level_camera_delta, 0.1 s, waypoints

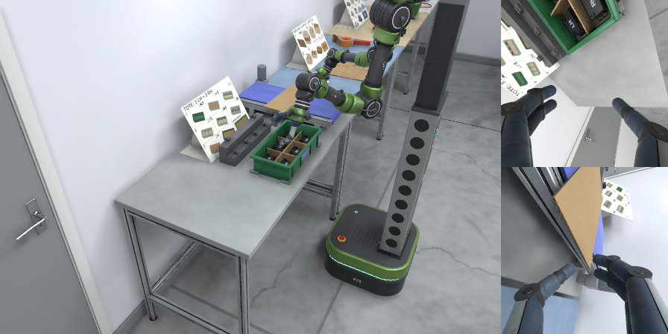R 318 1056 2347, -87 31 -37, -29 -95 -12, 26, tips 0 -22 145, 12 21 146, -12 21 146. L 104 881 1474, -58 80 16, 28 38 -88, 82, tips 0 50 146, 12 -49 147, -12 -49 147. Base. Camera 2032, -1 58 81, 100 1 0

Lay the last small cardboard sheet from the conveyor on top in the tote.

R472512470498500506501t500500500i500500500m500500500 L500500500500500500501t500500500i500499500m500500500 B500499500
